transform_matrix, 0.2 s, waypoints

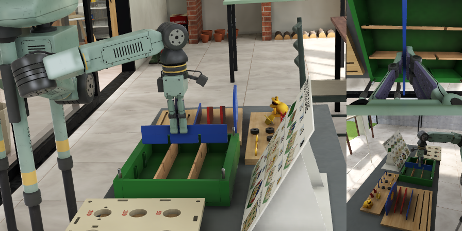R 587 -188 131, 0 0 -100, 2 -100 0, 5. Base. Camera 876 -1640 611, -20 94 -29, 98 18 -7
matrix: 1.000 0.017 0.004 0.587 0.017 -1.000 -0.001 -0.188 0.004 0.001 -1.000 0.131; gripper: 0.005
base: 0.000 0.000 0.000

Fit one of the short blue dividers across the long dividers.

matrix: 1.000 0.008 0.004 0.587 0.008 -1.000 -0.001 -0.188 0.004 0.002 -1.000 0.127; gripper: 0.000
